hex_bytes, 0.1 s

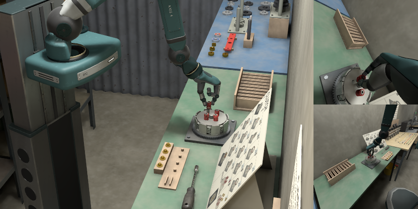R 173 924 1601, 2 100 -8, 98 0 22, 4, tips 15 33 125, 15 61 126, 7 45 64. Base. Camera 1041, -1 50 86, 100 2 0

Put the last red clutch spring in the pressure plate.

8007FA80E800800800FFF800800800800800800800800800800800800
